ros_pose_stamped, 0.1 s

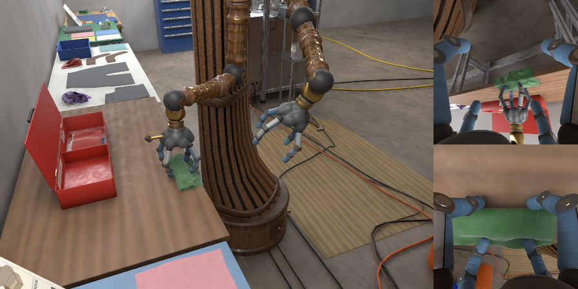R -5 -635 870, -3 -3 -100, -5 100 -3, 102, tips 0 -61 179, 61 0 179, 1 60 178, -60 -1 178. L 331 -480 983, -50 -14 -86, 78 -51 -37, 160, tips 0 89 179, 90 0 179, 0 -90 179, -90 0 179. Base. Camera 654 -1505 1599, -42 75 -51, 88 47 -3
right_pose: {position: {x: -0.0054, y: -0.6350, z: 0.8699}, orientation: {x: 0.023, y: -1.000, z: 0.015, w: 0.014}}
right_gripper: {position: 0.1022}
right_thumb: {thumb_x: 0.0000, thumb_y: -0.0614, thumb_z: 0.1792}
right_index: {index_x: 0.0609, index_y: 0.0001, index_z: 0.1787}
right_middle: {middle_x: 0.0006, middle_y: 0.0604, middle_z: 0.1784}
right_ring: {ring_x: -0.0604, ring_y: -0.0007, ring_z: 0.1784}
left_pose: {position: {x: 0.3310, y: -0.4798, z: 0.9829}, orientation: {x: -0.829, y: -0.491, z: 0.259, w: 0.067}}
left_gripper: {position: 0.1597}
left_thumb: {thumb_x: 0.0000, thumb_y: 0.0894, thumb_z: 0.1785}
left_index: {index_x: 0.0896, index_y: 0.0001, index_z: 0.1789}
left_middle: {middle_x: 0.0000, middle_y: -0.0899, middle_z: 0.1787}
left_ring: {ring_x: -0.0901, ring_y: 0.0000, ring_z: 0.1791}
base: {forward: 0.0000, left: 0.0000, turn_left: 0.000}

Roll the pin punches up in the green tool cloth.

right_pose: {position: {x: -0.0021, y: -0.6317, z: 0.8651}, orientation: {x: 0.023, y: -0.999, z: 0.019, w: 0.018}}
right_gripper: {position: 0.1039}
right_index: {index_x: 0.0611, index_y: 0.0001, index_z: 0.1788}
right_middle: {middle_x: -0.0014, middle_y: 0.0624, middle_z: 0.1794}
right_ring: {ring_x: -0.0644, ring_y: 0.0004, ring_z: 0.1794}
left_pose: {position: {x: 0.3311, y: -0.4801, z: 0.9829}, orientation: {x: -0.829, y: -0.490, z: 0.259, w: 0.067}}
left_gripper: {position: 0.1595}
left_thumb: {thumb_x: 0.0000, thumb_y: 0.0896, thumb_z: 0.1785}
left_index: {index_x: 0.0902, index_y: 0.0001, index_z: 0.1784}
left_middle: {middle_x: 0.0000, middle_y: -0.0894, middle_z: 0.1785}
left_ring: {ring_x: -0.0902, ring_y: 0.0000, ring_z: 0.1785}
base: {forward: 0.0001, left: 0.0002, turn_left: 0.000}
